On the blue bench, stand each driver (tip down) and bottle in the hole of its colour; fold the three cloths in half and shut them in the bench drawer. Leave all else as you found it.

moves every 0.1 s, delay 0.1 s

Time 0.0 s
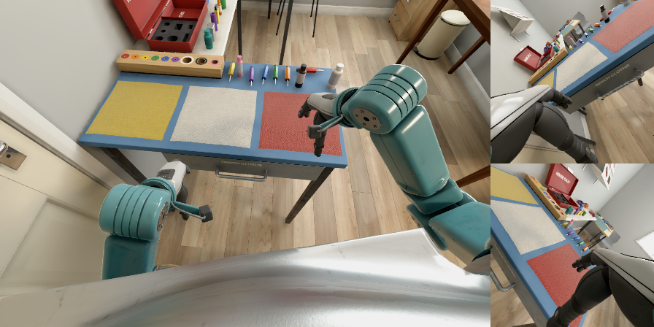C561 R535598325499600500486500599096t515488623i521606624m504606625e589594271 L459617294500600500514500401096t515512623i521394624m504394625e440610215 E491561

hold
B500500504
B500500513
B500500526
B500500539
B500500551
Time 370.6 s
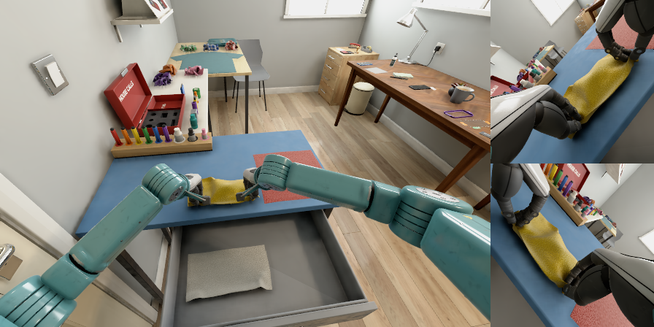C542 R501630353500600500470500595000t516542622i521556624m504557623e575578298 L458631347500600500495500400000t515458623i522445625m504446624e413596266 E492542

Rt501511496i499492497m501496500
Ri499491497
Rm500496499
Rt501512495i499490496
Rt501513495m500496498
hold
hold
Rm500496499
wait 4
Ri500489496
hold
hold
Rm500496498
hold
hold
hold
R500498500 L500498500
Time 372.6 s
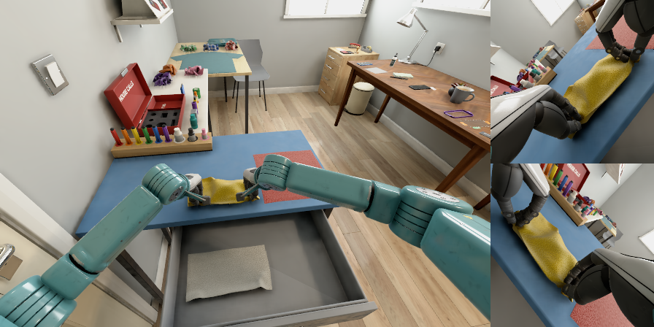C542 R501630353500600500470500595000t517541622i522556624m504555624e575578298 L458631347500600500495500400000t515458623i522445625m504446624e413596266 E492542

R500495500 L500495500
R500491501 L499492500
R500489501 L499489500
R500486501 L499486500
R501484500e503490504 L500483500
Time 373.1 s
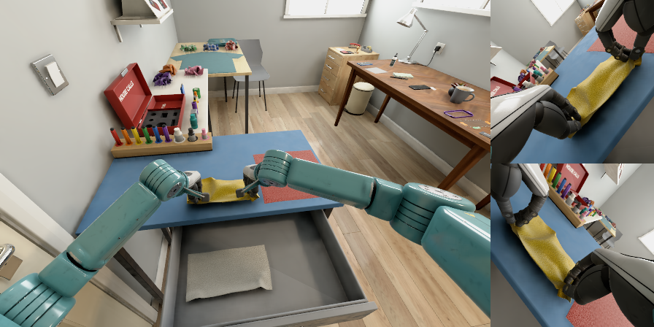C542 R501627353500600500470500595000t517541622i522556624m504555624e575577298 L458627347500600500495500400000t515458623i522445625m504446624e412595266 E492542

R501480499 L500480499
R500477499 L500477499
R500476498 L500476498e496490508
R500475499 L500475499
R500475499 L500474499
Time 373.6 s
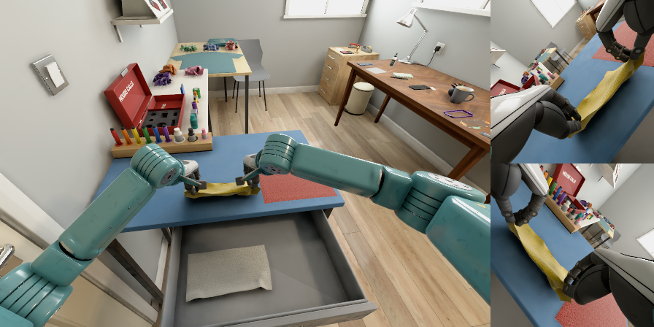C542 R501615352500600500470500595000t517541622i522556624m504555624e577572300 L457616347500600500495500400000t515458623i522445625m504446624e411592269 E492542

R500475499 L500474499
R500474499 L500474498
R500474499 L500474498
R501475498 L501475499
R501476498 L501476499
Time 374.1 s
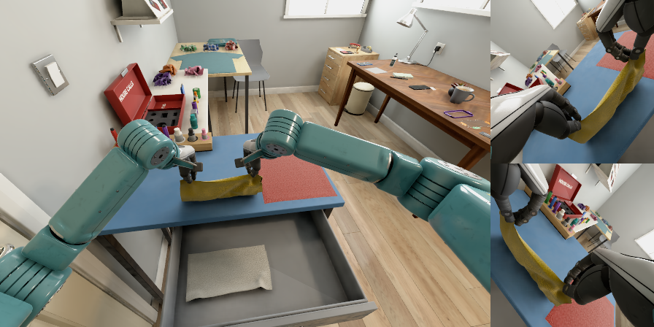C542 R501602352500600500470500595000t517541622i522556624m504555624e577566302 L457602346500600500495500400000t515458623i522445625m504446624e411587274 E492542

R500480499 L501479499
R500485500 L500485499
R500492500 L499492500
Re500494502
L500500500
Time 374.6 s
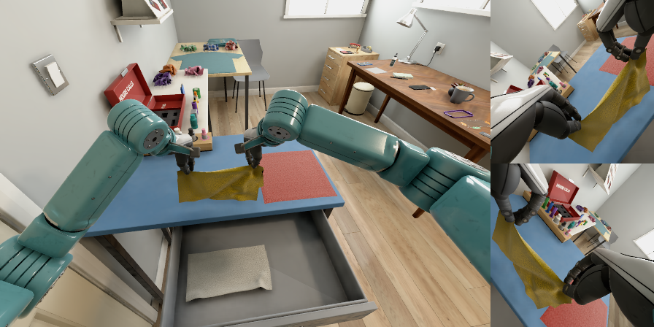C542 R502594351500600500470500595000t517541622i522556624m504555624e577562304 L458594346500600500495500400000t515458623i522445625m504446624e412583277 E492542

R500500500
hold
hold
hold
hold
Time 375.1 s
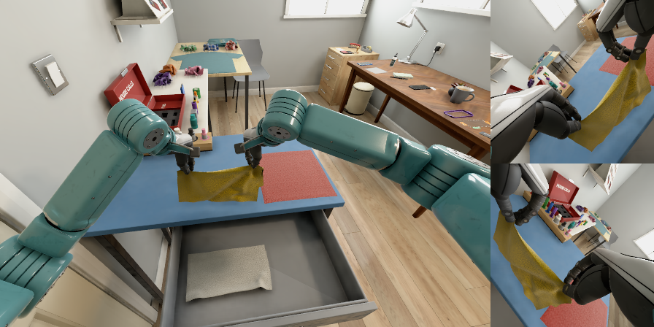C542 R502594351500600500470500595000t517541622i522556624m504555624e577561304 L458594346500600500495500400000t515458623i522445625m504446624e412583277 E492542

hold
hold
hold
hold
hold
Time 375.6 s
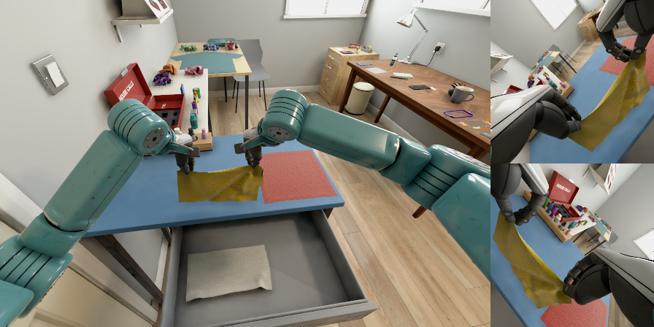C542 R502594351500600500470500595000t517541622i522556624m504555624e577561304 L458594346500600500495500400000t515458623i522445625m504446624e412583277 E492542

hold
hold
hold
hold
hold
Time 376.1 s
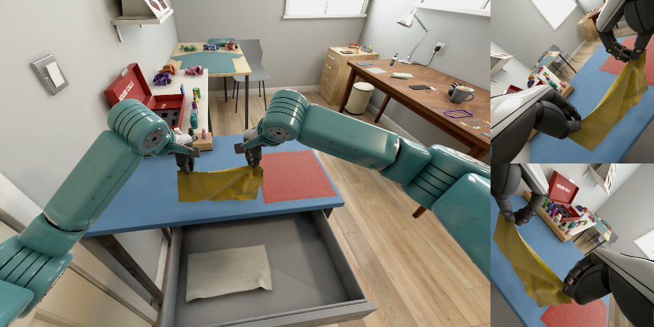C542 R502594351500600500470500595000t517541622i522556624m504555624e577561304 L458594346500600500495500400000t515458623i522445625m504446624e412583277 E492542

hold
hold
hold
hold
hold
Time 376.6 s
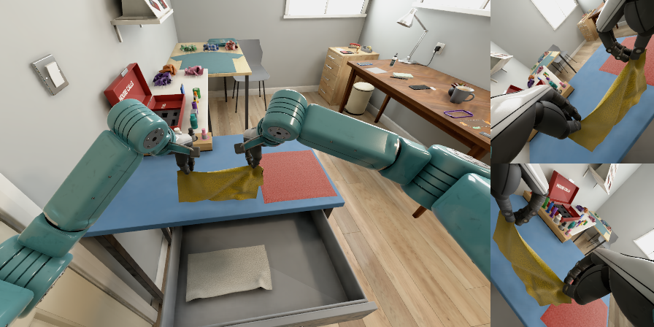C542 R502594351500600500470500595000t517541622i522556624m504555624e577561304 L458594346500600500495500400000t515458623i522445625m504446624e412583277 E492542

R501500495 L501501495
R502500489 L502501489
R504500483 L503502482
R505500479 L504503478
R504502477 L504506477
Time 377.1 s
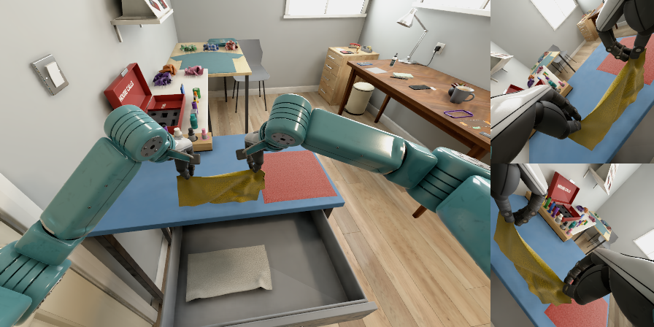C542 R503594346500600500470500595000t517541622i522556624m504555624e579562303 L459595340500600500495500400000t515458623i522445625m504446624e411585275 E492542

R504505478 L504509479
R503509481 L503514481
R502513485 L502517485
R502518489 L501520489
R501520493 L501522493
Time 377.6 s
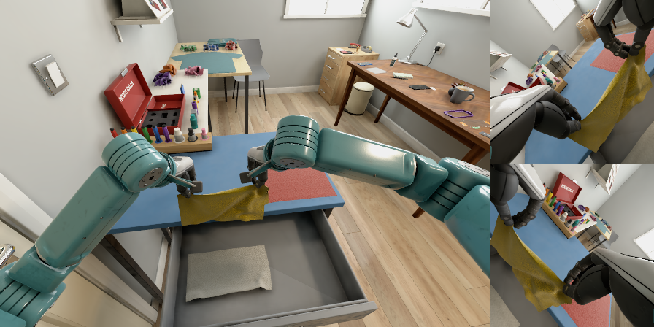C542 R504599336500600500470500595000t517541622i522556624m504555624e583565301 L460601330500600500495500400000t515458623i522445625m504446624e409590269 E492542

R500522496 L501524496
R500524499 L500525499
R500525500 L500526500
R500524500 L500526500e496506490
R500524499 L500525500
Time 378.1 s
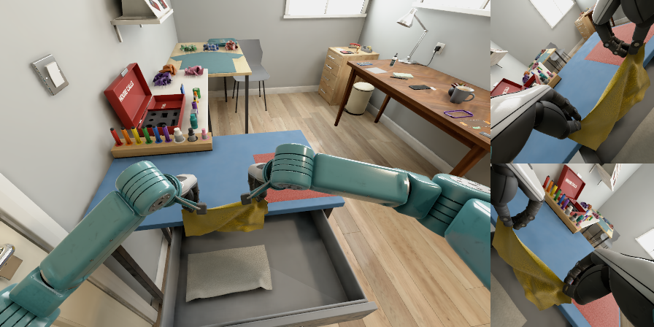C542 R504611335500600499470500595000t517541622i522556624m504555624e584571298 L460614329500600500495500400000t515458623i522445625m504446624e408596263 E492542

R500524499e501508496 L500525499
R500522499e501507496 L500523499500500500500
R501521498e501507495 L500521498
R501517496 L501516496
R501513494 L501513493
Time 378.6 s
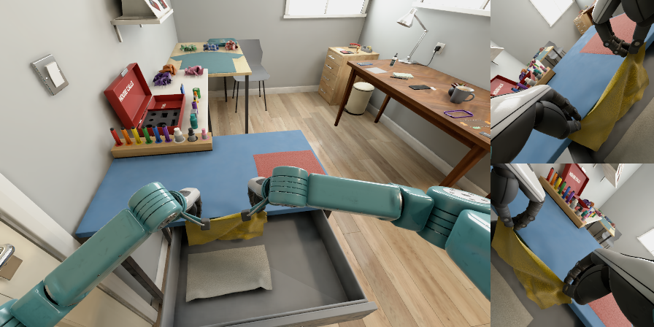C542 R505622334500600499470501595000t517541622i522556624m504555624e584576295 L461626328500600500495500400000t515458623i522445625m504446624e407599258 E492542

R501510491 L501510491
R502508490 L501508489
R502507488 L501507489
R502507488 L502507488
R501507488 L502507488
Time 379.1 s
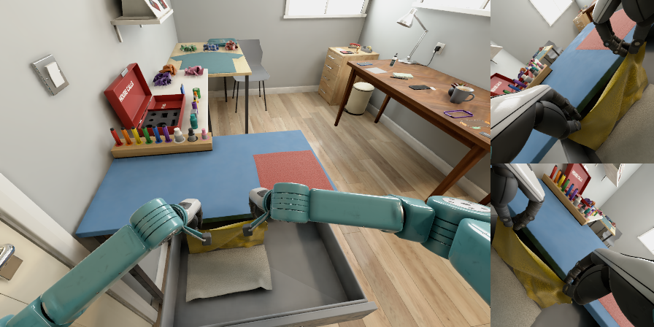C542 R505627329500600500470500595000t517541622i522556624m504555624e585579293 L461631323500600500495500400000t515458623i522445625m504446624e406601253 E492542

R501508488 L501508488
R501508489 L501509489
R502509489 L502508489
R502510489 L502508489
R502510488 L502509488
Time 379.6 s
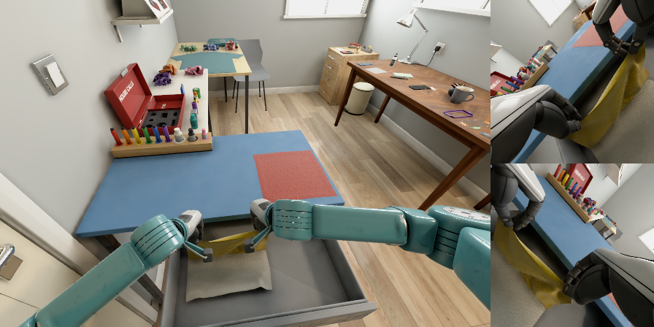C542 R506632323500600500470500595000t517541622i522556624m504555624e587582290 L462635317500600500495500400000t515458623i522445625m504446624e405604248 E492542

R502510488 L501510488
R502510489 L501509489
R501510490 L501510490
R501511491 L501510490
R501512491e501503497 L501511490
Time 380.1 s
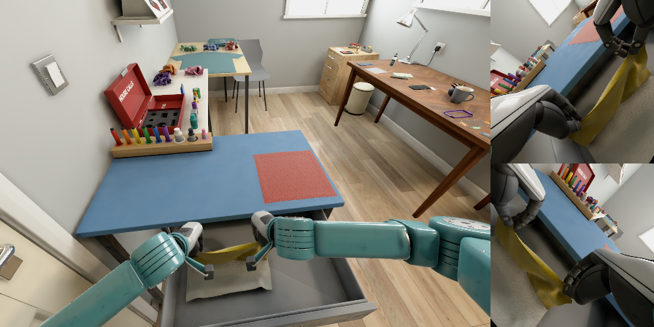C542 R507637317500600500470500595000t517541622i522556624m504555624e588585287 L463640311500600500495500400000t515458623i522445625m504446624e404606243 E492542

R501512491 L501510491
R501511492 L502511491
R501512491 L502511491
R502512491 L501511491
R501512491 L501510492
